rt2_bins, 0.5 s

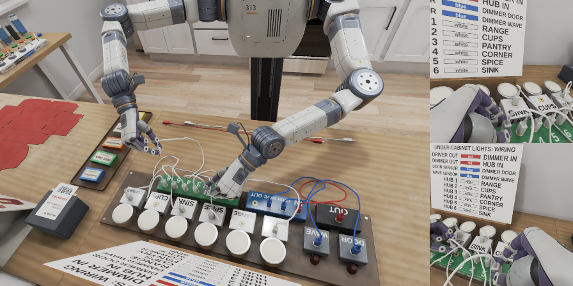R 637 -257 959, 1 58 -82, 100 -2 0, 2, tips 14 35 125, 17 58 126, 7 45 62, -10 43 56, -22 42 51. L 695 -87 877, 0 -74 -68, -100 2 -3, 2, tips 15 -35 124, 16 -59 125, 7 -45 63, -10 -43 56, -22 -41 51. Base. Camera 1011 91 1485, -61 -25 -75, -25 96 -12

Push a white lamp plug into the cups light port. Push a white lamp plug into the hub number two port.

0 128 128 128 128 128 128 255 128 128 128 128 128 128 128 128 128 128 128 128 128 128 128 129 127 122 128 128 128 254 128 128 128 128 128 128 128 128 128 128 128 128 128 128 128 128 128 128
